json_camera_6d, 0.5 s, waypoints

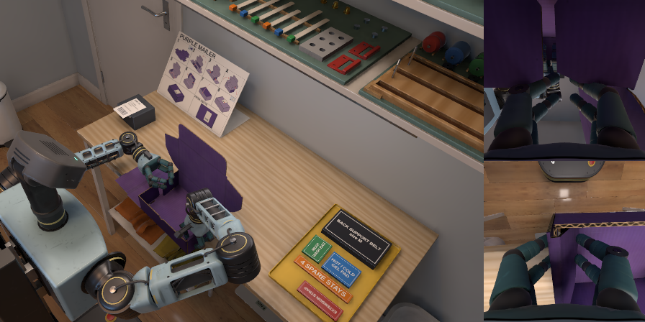R -153 258 1409, -14 63 76, -70 -60 38, 30, tips 19 -23 130, 19 24 130, -19 24 130, -19 -22 130. L -263 72 1480, 70 62 -35, 70 -49 53, 13, tips 18 15 130, 19 -14 130, -19 -16 130, -19 17 131. Base. Camera 2031, 8 -68 -73
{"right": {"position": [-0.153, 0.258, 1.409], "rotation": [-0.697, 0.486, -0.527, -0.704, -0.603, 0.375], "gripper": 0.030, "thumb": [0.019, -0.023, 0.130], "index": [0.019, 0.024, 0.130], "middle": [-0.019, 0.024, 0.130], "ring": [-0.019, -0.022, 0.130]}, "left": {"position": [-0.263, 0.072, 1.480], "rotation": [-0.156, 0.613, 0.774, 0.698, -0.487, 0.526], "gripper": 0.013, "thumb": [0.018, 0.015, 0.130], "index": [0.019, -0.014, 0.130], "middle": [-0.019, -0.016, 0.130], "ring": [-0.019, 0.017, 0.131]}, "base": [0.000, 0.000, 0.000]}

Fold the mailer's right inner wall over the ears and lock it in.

{"right": {"position": [-0.148, 0.261, 1.409], "rotation": [-0.698, 0.486, -0.526, -0.714, -0.528, 0.459], "gripper": 0.006, "thumb": [0.019, -0.012, 0.128], "index": [0.019, 0.007, 0.125], "middle": [-0.019, 0.006, 0.126], "ring": [-0.019, -0.006, 0.126]}, "left": {"position": [-0.264, 0.077, 1.487], "rotation": [-0.153, 0.627, 0.764, 0.696, -0.480, 0.534], "gripper": 0.018, "thumb": [0.018, 0.017, 0.131], "index": [0.019, -0.017, 0.131], "middle": [-0.019, -0.016, 0.130], "ring": [-0.019, 0.016, 0.131]}, "base": [0.000, 0.000, 0.000]}
